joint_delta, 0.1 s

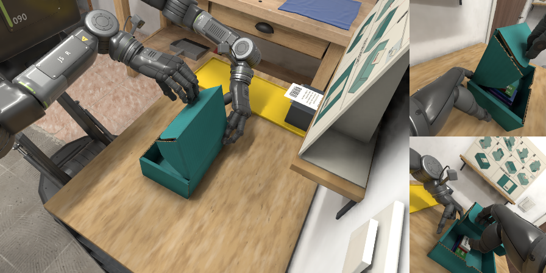R joints 76 19 -82 114 13 -86 78, 513 38 166, 47 8 -88, 86 17 48, 46, tips 15 16 124, 21 76 126, 4 77 125, -13 77 122, -27 78 109. L joints 61 27 -54 57 104 -59 -10, 592 89 49, -33 -59 -74, -85 52 -3, 96, tips 15 9 124, 23 -102 126, 7 -102 126, -10 -40 66, -21 -39 59. Torso joints 292. Base. Camera 788 -374 611, -28 57 -77, 86 51 7

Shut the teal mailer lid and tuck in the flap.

R500495502458542525482498t500500500i500500500m500499500r500499500l500500500 L499504500508499501505499t500500501i500499500m500500500r500500499l500500500 T499 B500500500
